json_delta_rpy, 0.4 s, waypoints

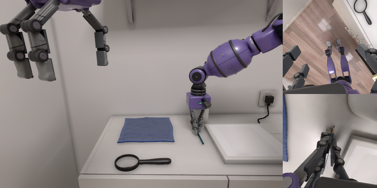R 470 -571 21, 0 0 -100, -88 -47 0, 6. L 549 -5 375, 0 0 -100, 0 -100 0, 128. Camera 286 210 423, 50 -82 -28, -86 -51 -5

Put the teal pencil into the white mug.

{"right": {"position": {"x": 2.0, "y": -27.6, "z": 130.0}, "rotation": {"roll": -20.8, "pitch": -11.3, "yaw": 9.6}, "grip": 0.00}, "left": {"position": {"x": 0.0, "y": 0.1, "z": 0.0}}}
